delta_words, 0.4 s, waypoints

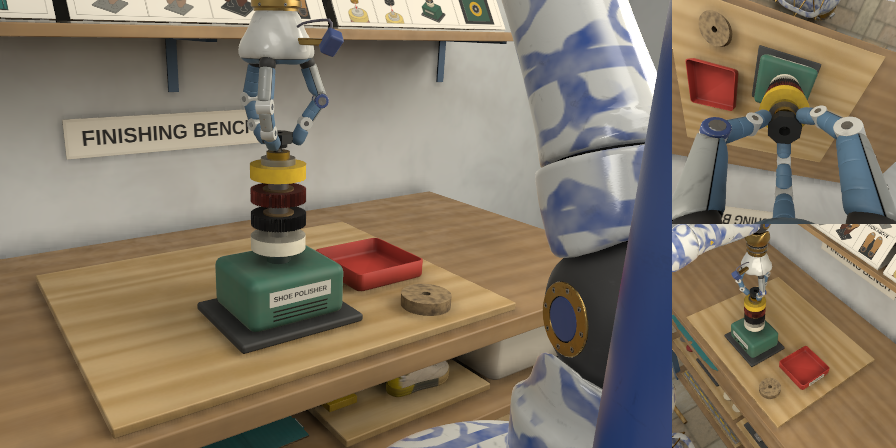R -70 132 782, 1 100 0, -95 0 -32, 34, tips 0 -25 146, 23 11 146, -21 12 146. Base. Camera 393, 1 30 95, 100 -2 0

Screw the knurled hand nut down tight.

R left 1 up 2 cw 50 close 15t500514494i479491490m518489491 B500500500
